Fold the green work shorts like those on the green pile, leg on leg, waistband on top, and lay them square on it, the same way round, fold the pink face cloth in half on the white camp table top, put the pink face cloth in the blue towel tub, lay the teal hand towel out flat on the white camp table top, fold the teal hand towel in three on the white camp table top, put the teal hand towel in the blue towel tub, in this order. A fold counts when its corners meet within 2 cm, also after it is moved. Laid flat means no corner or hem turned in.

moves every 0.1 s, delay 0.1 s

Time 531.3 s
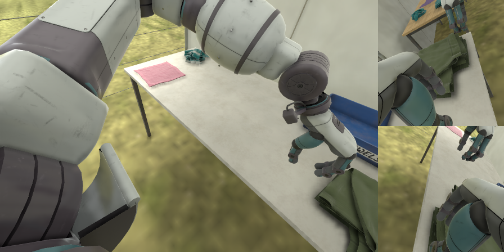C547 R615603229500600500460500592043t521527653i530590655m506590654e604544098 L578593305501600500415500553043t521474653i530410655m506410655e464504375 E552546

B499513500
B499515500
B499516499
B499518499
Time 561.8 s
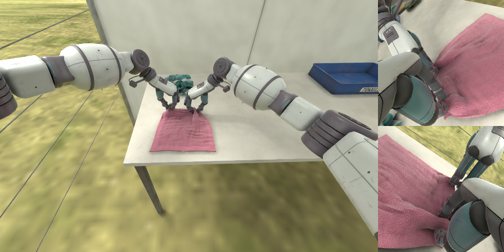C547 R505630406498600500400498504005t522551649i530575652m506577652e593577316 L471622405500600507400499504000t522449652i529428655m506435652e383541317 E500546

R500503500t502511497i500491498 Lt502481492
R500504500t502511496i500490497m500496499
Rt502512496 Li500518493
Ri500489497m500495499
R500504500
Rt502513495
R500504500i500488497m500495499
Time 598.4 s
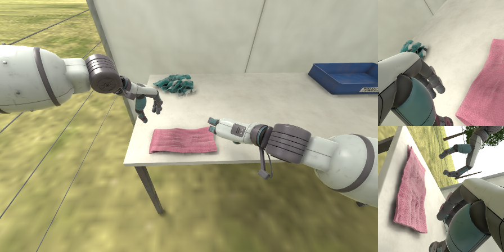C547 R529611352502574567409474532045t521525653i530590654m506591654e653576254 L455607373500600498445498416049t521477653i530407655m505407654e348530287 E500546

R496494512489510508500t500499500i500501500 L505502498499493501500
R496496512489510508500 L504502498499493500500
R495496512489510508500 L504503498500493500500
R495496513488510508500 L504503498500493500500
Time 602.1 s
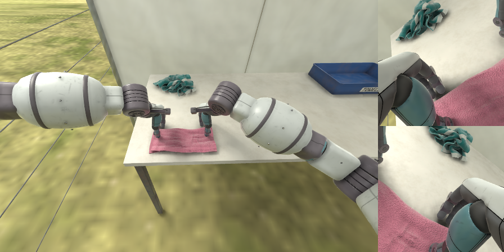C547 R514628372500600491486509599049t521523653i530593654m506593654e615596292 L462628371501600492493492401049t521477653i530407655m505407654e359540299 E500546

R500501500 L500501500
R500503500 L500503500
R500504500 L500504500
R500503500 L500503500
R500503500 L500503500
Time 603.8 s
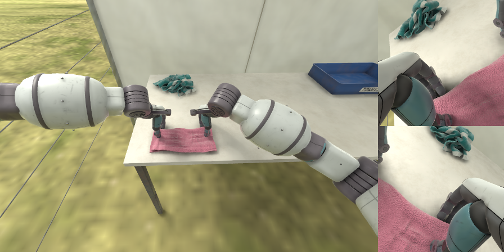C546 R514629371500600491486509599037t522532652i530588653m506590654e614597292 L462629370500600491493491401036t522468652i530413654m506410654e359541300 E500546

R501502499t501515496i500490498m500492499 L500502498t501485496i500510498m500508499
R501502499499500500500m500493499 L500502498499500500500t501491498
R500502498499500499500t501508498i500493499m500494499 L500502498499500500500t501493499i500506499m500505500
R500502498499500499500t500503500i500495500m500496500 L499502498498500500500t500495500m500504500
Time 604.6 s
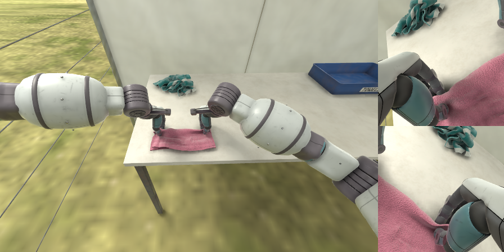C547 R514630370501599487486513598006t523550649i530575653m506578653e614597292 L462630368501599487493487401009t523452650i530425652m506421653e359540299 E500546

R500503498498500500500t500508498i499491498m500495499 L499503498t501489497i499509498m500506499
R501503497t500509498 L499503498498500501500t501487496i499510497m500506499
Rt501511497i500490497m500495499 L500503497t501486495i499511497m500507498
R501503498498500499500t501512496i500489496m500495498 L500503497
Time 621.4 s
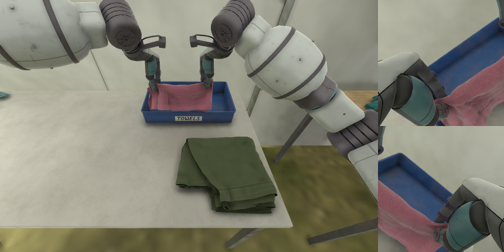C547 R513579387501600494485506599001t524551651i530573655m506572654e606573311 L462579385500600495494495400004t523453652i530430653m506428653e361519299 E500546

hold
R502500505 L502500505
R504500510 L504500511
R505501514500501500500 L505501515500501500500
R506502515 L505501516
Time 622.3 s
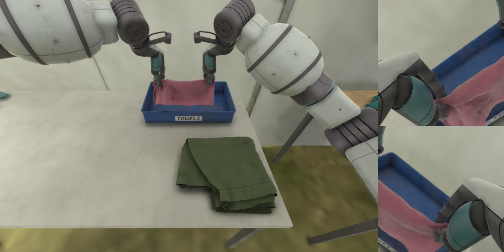C547 R517580396501600494487506599001t524551651i530573655m506572654e604572312 L465580395500600494492494401004t523453652i530430653m506428653e367520305 E500546

R506504516500501501500 L505503517500501500500e511501509
R505503516500501501500 L505503516e509504508
R504504514500501500500 L504505515e510503508
R503506512500501500500 L503505514500501500500e509501507
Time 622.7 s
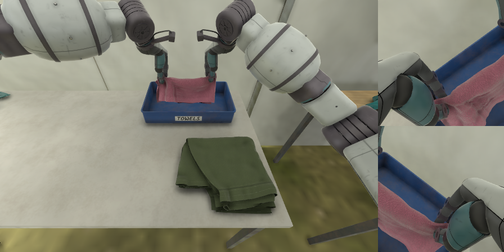C547 R519581403500600493488507599001t524551651i530573655m506572654e603572313 L468581402500600493491493401004t523453652i530430653m506428653e371520309 E500546

R502506509500501500500 L502505511
R501507507500501500500 L502505509500501499500
R501510506 L500508507
R500514505 L500512505499500500500
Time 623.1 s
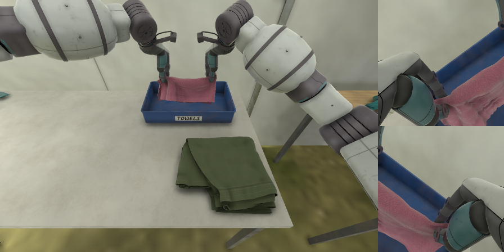C547 R520584407500600492490508599001t524551651i530573655m506572654e602572314 L468583407501600493489493401004t523453652i530430653m506428653e375521311 E500546

R500519503499500500500 L500517504
R500522503 L500521504
R500524503e501507496 L500524503499500500500
R500524503499500500500 L500525503
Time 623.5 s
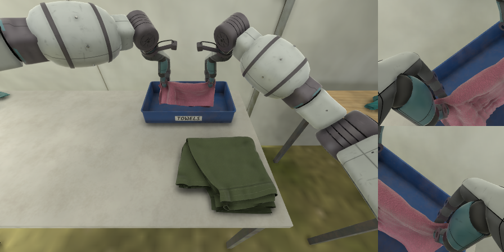C547 R520593408500600491490509599001t524551651i530573655m506572654e601575313 L468591408500600491489492401004t523453652i530430653m506428653e376525312 E500546

R501524504 L500524504
R500524504499500500500 L500526504499500500500e505510504
R500521506498500500500 L500523505498500500500e507508505
R500519508497500500500 L499520507497500500500e506508504
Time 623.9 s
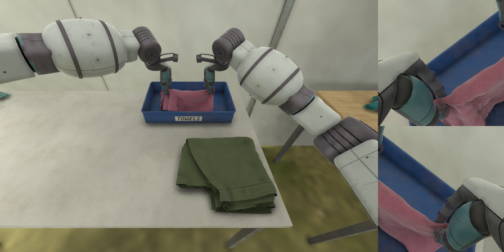C547 R520603410500599489490510599001t524550651i530573655m506572654e601579311 L469602410500599489489490401004t523453652i530430653m506428653e378530314 E500546

R499519509496500500500 L499519509496500499500e511510508
R499518511495500500500 L500518512495500499500
R500516514495500500500 L500516513495500500500
R500516514495500500500 L500517513495500500500
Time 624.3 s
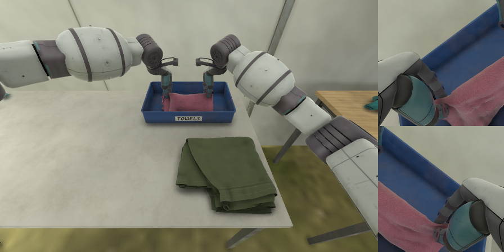C547 R520611414500598483490517598001t524550651i530573655m506572654e596580313 L468610414501598483489483402004t523453652i530430653m506428653e382534317 E500546

R499514514495500500500 L500515514495500500500
R500513514495500499500 L499514515495500500500
R499512514495500499500 L499513514495500500500
R499512514495500500500 L499512514495500500500
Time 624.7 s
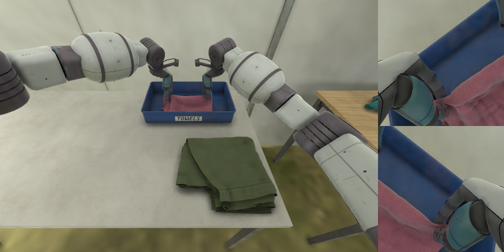C547 R520618421501596473490527596001t524550651i530572655m506571654e587579318 L468617420501596474489474404004t523453652i530430653m506428653e391540322 E500546

R500511513495500500500 L499511514495500500500
R500510513496500500500 L500511514495500500500
R500509513497501500500 L500510513496500500500e520504507
R499509511497500500500 L500509512498500500500
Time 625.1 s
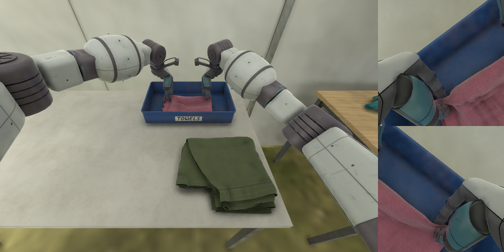C547 R520621425501594467490533594001t524550651i530572655m506571654e581577320 L468621425501594467489467406004t523453652i530430653m506428653e398543324 E500546

R500508510 L499508511498500500500
R500506510499500499500 L499507510498500500500
R500506509498500499500 L500507509498500500500
R499505508 L500506509
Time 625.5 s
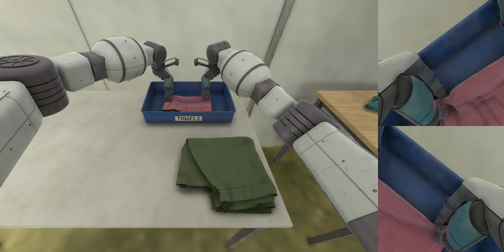C547 R520625430501593464490536593001t523550651i530572655m506571654e574575323 L468625430502593463489464407004t523453652i530430653m506428653e406545327 E500546

R500504505
R501501502500500500500
hold
R500499499
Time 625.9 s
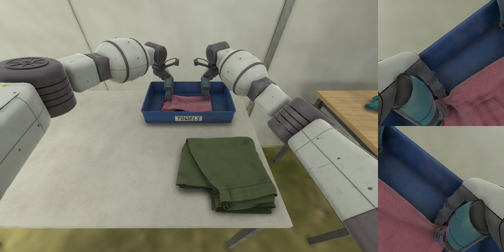C547 R520626431501593462490537592001t523550651i530572655m506571654e570573324 L468626431501593463489463408004t523453652i530430653m506428653e409547328 E500546

hold
hold
R500501501t500515494i499487495m500494497 L500501501t501481493i499511496
R499502501501500500500t500513496i499488496m500495498 L499501500t501484494i500509497m501505498
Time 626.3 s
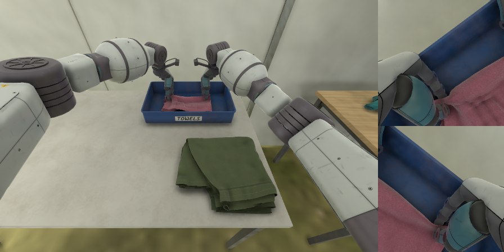C547 R520626431501593463490537592001t523550651i530572655m506571654e571573324 L468626432501593463489463408004t523453652i530430653m506428653e409546328 E500546

Rt499508498i500491497m500496499 L500502500500500501500t500488496i500507498m500503499
R500501500501501500500t499499500i500497499m500500499 Lt500490497i500505499
R500500501502501500500t498492501i500502500m500504500 L500500501502500500500t499493498i500503499m500501500
R500501501503500500500t498493501i500501500m500502500 L499500501503500500500t499500500i500499501m500499501
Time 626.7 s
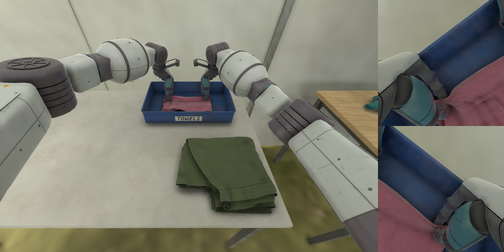C547 R519626432501593464491536593003t523548652i530573655m506572654e571574324 L468627432501593463489464407005t523454652i530430654m505428653e410547328 E500546

R499500501503500500500t498490502i500505500m500505501 L500500501503500500500t499506501i500493501m500495501
R500500502503500500500t499495501i500502500m500502500 L500500501503500500500t499504501i500496501m500497501
R501499502503500501500t500494500i500505500m500505500 L500500502503500500500t499508500i500493500m500495500
R501500502503500500500t501500500i500501500m500501500 L499500503503500500500t499502500i500499500m500499500
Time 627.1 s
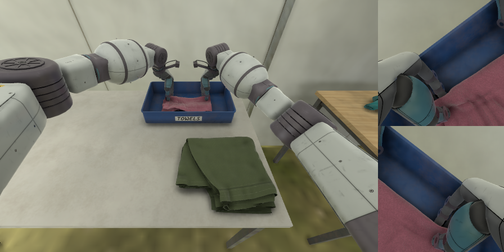C547 R519627433501595468490532594017t521539654i530576655m506576654e573575323 L468627432500595468489468406014t522459653i530425655m506424655e407546327 E500546

R501500503503500500500t500497500i500504500m500504500 L500499503503500500500t500504500i500496500m500496500
R499500503503500500500t500499500i500501500m500501500 L500499502503500500500t500501500i500499500m500499500
R499499502503500500500t500495500i500505500m500505500 L500500502503500500500t500504500i500495500m500496500
R499500502503500500500t500499500i500501500m500502500 L500500502503500500500t500501500i500499500m500499500
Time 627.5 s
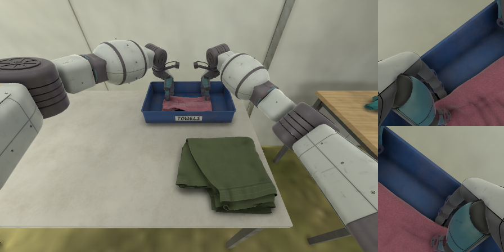C547 R519627434501596473490527596022t521537653i530579655m506579654e574576322 L468626434500596472489472405021t521463653i530421655m505421655e406546327 E500546

R500500502503500500500t500496500i500504500m500505500 L500500502503500500500t500504500i500496500m500496500
R500499502503500500500t500499500i500501500m500502500 L500499502503500500500t500502500i500499500m500499500
R500497502t500496500i500504500m500506500 L500497502502500500500t500505500i500496500m500495500
R501495502502500501500t500499500i500501500m500503500e506497500 L500494503502500500500t500501500i500499500m500499500
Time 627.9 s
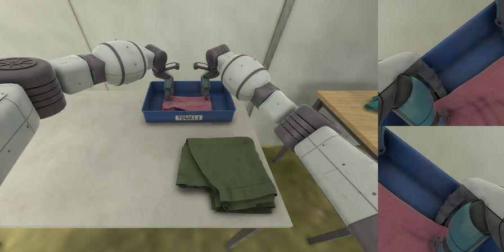C547 R519626435501597477490523597029t521534653i530582655m506583654e576577322 L468626435500597476489476403028t521466653i530418655m505418654e404546326 E500546

R501491502503500501500t500496500i500504500m500506500 L500491503503500500500t500504500i500496500m500495500
R501489502503500500500t500499500i500501500m500503500 L500489502503500500500t500501500i500499500m500498500e495491499
R499488501503500500500t500495500i500504500m500504500 L500488501503500500500t500505500i500496500m501494500
R499488501503500500500t500498500i500501500m500501500 L500488500503500500500t500501500i500499500m500498500
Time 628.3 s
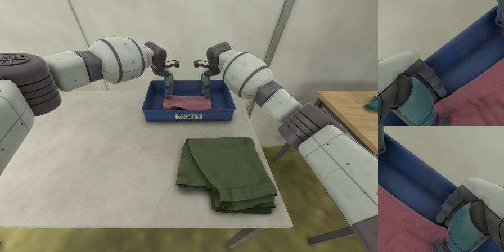C547 R519622436500598481490519598036t521531653i530585655m506588654e578576321 L468622436500598480489480403034t521469653i530415655m505414654e402544326 E500546

R500487500503500500500t500496500i500504500m500502500 L500488499503500500500t500504500i500496500m500496500
R500485499503500500500m500501500 L500485499503500500500
R501484497503500500500i500502500m500500501 L499484498503500500500m500499500
R500482497503500500500i500501500m500499500 L500482496503500500500
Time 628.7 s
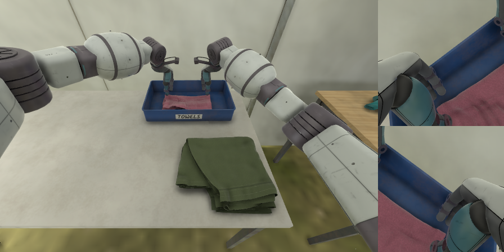C547 R519616436500599485490515598042t521527653i530589655m506590654e581576321 L468616436500599485490485402042t521473653i530411655m506410655e399540325 E500546

R500481496503500500500t501499500m500501500 L500481496503500500500t501501500i500499500m500499500
R500480495503500500500m500501500 L500480495502500500500m500499500e491486496
R500479492502500500500m500501500 L500479492502500500500e489485495
R500477489502500500500t500499500i500501500 L501478489503500500500t500502500i500499500e487484494
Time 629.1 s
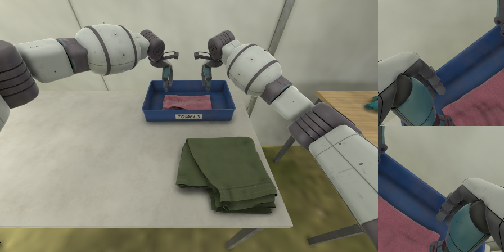C547 R519608434500599490490510599043t521526653i530590655m506591655e585575320 L468608434500599489489489401043t522473653i530410655m506410655e395536323 E500546

R500476485503499500500t500499500 L500476485503500500500e484487493
R501475481503500500500e519497494 L501474481502500500500e482486491
R501476478502500500500e519496494 L501475478502500500500e481486489
R501474477502500501500t500499500i500501500m500501500 L502474477502500500500i500499500m500499500e481485488
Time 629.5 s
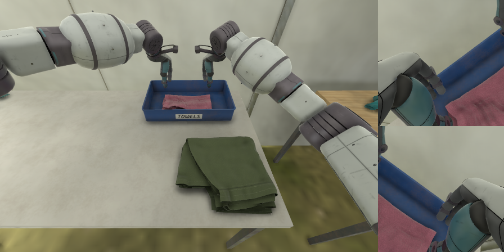C547 R520596426500600495490505599044t521526653i530591655m506590655e593572317 L468596426500600494490494401045t521475653i530409655m506409655e386528319 E500546

R500478475501500501500 L500478475502500500500e482488489
R501479476501500500500t500499500 L501479476502500500500t500501500e483489489
R500480475501500500500t500499500i500501500m500501500 L501480475m500499500e485487489
R501481474501500500500t500498500m500501500 L500482474501500500500i500499500m500499500
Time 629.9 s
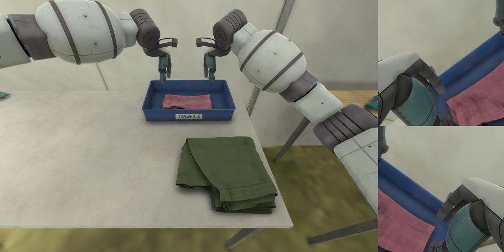C547 R520588417500600498490502599046t521525653i530591655m506591655e598572315 L468588417500600497490497401046t521475653i530408655m506409655e380524315 E500546

R501481473501500500500 L501481473t500501500
R501488472501500500500t500499500 L501487472501500500500
R500491483 L501490483
hold
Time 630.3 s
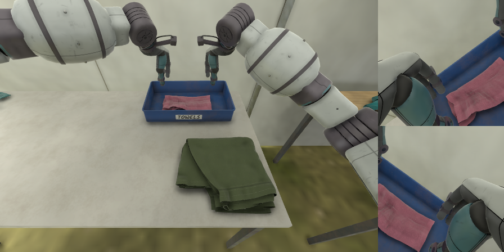C547 R520582406500600501490499600048t521524653i530592655m506592655e605573312 L468582406500600500490500401048t521476653i530408655m506408655e373521310 E500546

hold
hold
hold
R500499499
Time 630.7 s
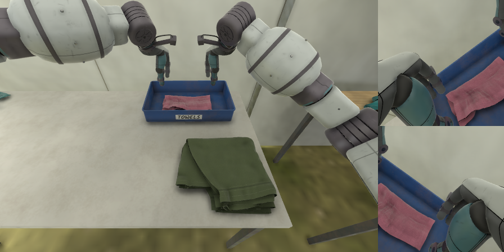C547 R520582406500600500490500600048t521524653i530592655m506592655e605572311 L468582405500600499490499401048t521476653i530408655m506408655e372521309 E500546

R500498498 L501499499
R500498499 L501499499
R500499500
hold
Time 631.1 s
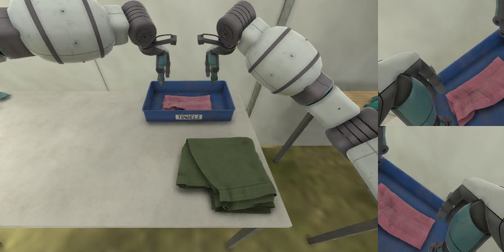C547 R520582405500600500490500600048t521524653i530592655m506592655e605572312 L469582405500600499490499401048t521476653i530408655m506408655e372521310 E500546

hold
R505501500500496500500 L499504502
R510501501500492500500 L498508504i500501500
R515502503500490500500 L498511506501499500500e502502502
R517503503500489500500 L498512507502498500500t500499500m500501500
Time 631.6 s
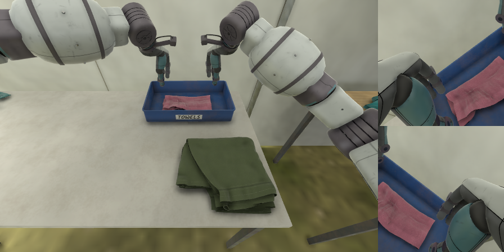C547 R522582405500600500485500599048t521524653i530592655m506592655e607572311 L468583406500600499490499401048t521476653i530408655m506408655e373522310 E500546

R519504503500488500500 L498514508502498500500
R520504504500487500500 L497515508501498500500i500501500m500502500
R521506505500486500500 L497517507501498500500t500497500i500502500
R523508505500485500500 L497517507502498500500t500499500
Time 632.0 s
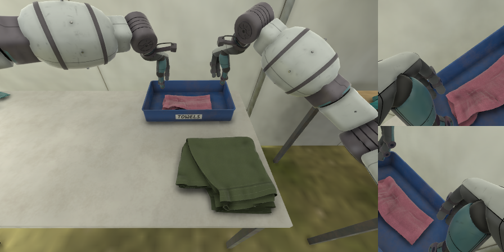C547 R530583407500600500467500595048t521524653i530592655m506592655e613572307 L467588409500600501493501400046t521475653i530409655m506409655e374523311 E500546

R524509505500484501500 L497518507502498500500t500498500m500501500
R526510506500484501500t500501500i500499500m500499500 L497519506502498500500t500495499i500504499m500503499e503507503
R526511506500483500500 L498519505502498500500t500499500i500501500m500501500e502506502
R526511507500483500500e508497495 L499520504502498500500m500501500e502508502
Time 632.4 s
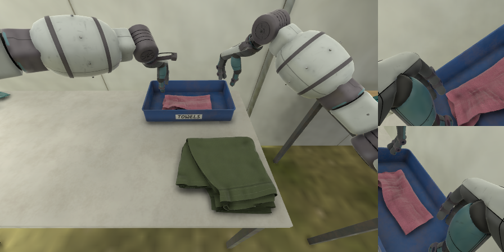C547 R540586409500600500446500584048t521524653i530592655m506592655e618573303 L466596412500600504496504400042t521473653i530411655m506410654e374527311 E500546

R527511507500483500500 L498520502502498500500t500500501i499500500
R527512507500483500500 L499521500502498500500t500501500i499500500
R527515507500483501500 L499521500502499500500
R527515508500484501500 L499520500t500501500
